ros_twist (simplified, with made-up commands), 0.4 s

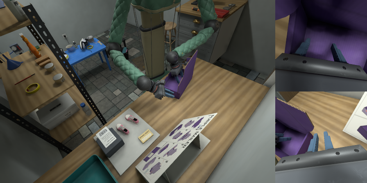R 775 -356 140, 36 72 -59, 89 -45 -1, 18. L 594 -146 18, 35 21 -91, 51 -86 0, 66. Base. Camera 1234 -706 860, -63 18 -76, 41 90 -13

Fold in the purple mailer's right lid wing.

right_twist: {linear: {x: 0.054, y: 0.091, z: 0.019}, angular: {x: 0.13, y: -0.07, z: 0.33}}
right_gripper: {position: 0.018}
left_twist: {linear: {x: 0.000, y: 0.001, z: 0.000}, angular: {x: 0.00, y: 0.00, z: 0.00}}
left_gripper: {position: 0.066}
cmd_vel: {linear: {x: 0.000, y: 0.000}, angular: {z: 0.000}}
